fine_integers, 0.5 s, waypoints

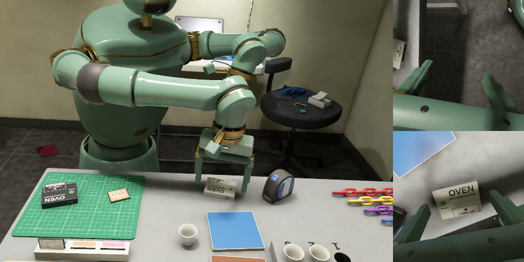R 701 -153 28, 0 0 -100, -82 -57 0, 96. L 573 -20 75, 1 -36 -93, -62 73 -29, 81. Camera 1089 -644 500, -61 63 -49, 68 73 7
70134,-15343,2770,27787,-14555,-10,9600,57272,-2037,7527,9847,-28198,5327,8100

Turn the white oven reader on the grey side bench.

70128,-15361,1241,27790,-14580,12,9600,57259,-2053,7412,9843,-28198,5321,8100
